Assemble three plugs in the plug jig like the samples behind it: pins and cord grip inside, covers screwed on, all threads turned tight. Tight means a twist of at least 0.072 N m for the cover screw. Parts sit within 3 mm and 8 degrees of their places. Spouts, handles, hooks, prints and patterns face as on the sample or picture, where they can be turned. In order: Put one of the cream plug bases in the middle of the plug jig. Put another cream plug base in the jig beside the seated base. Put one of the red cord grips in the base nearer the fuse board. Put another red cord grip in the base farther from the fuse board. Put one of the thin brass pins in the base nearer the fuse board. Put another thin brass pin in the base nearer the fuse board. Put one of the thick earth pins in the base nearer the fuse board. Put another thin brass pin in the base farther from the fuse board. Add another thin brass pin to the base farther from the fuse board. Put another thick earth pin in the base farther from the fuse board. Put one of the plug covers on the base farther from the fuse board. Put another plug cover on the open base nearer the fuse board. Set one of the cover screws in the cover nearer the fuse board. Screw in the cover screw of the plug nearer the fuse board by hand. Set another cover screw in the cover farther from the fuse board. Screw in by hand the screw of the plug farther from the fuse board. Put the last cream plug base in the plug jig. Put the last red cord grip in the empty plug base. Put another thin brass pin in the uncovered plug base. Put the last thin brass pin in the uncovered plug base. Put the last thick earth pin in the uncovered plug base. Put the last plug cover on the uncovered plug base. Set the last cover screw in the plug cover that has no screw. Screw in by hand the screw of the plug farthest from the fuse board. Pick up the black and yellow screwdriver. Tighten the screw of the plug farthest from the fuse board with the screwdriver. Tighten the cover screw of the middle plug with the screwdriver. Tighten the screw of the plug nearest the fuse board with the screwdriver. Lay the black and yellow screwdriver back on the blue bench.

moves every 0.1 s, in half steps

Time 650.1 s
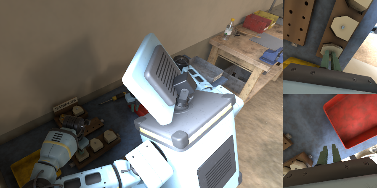C543 R505721451500600500591500541016e568666496 L440727384500600500579500439008e433667306

hold
hold
hold
L500500500500544500500
L500500500500588500500e498496500
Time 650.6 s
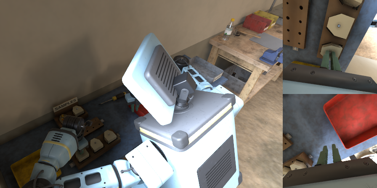C543 R505721451500600500591500541016e568666496 L440727384500600500564500423007e433667306

L500500500500604500500
L500500500500604500500
L500500500500606500500
L500500500500606500500e498496500
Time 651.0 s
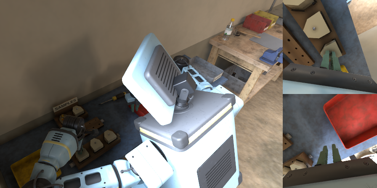C543 R505721451500600500591500541016e568666496 L440727384500600500500500400007e433667306

L500500500500606500500
L500500500500606500500
L500500500500606500500
Re500498500 L500500500500606498500e500496500
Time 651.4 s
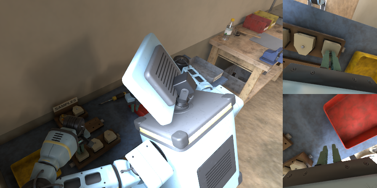C543 R505721451500600500591500541016e568666496 L440727384500600500429500430007e433667306

L500500500500606498500
L500500500500606500500
L500500500502606500500
L500500500502604500500
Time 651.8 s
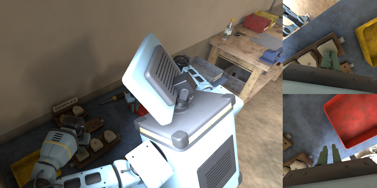C543 R505721451500600500591500541016e568666496 L440727384500600500401500511007e433667306

L500500500500606500500e500496500
Re500502500 L500500500500606500500
L500500500500606498500
L500500500500606498500e498498500
